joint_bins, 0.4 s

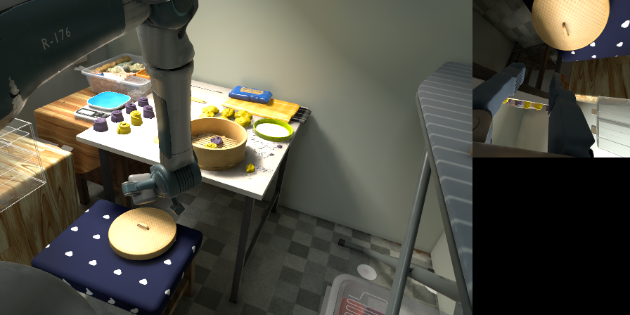R joints 42 74 98 -56 -43 11, 582 -310 511, 74 9 -67, -10 99 3, 46. Torso joints 40. Camera -147 -177 1090, 75 -39 -53, -40 -91 10

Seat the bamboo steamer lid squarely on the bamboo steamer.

143 185 73 84 78 138 119 128
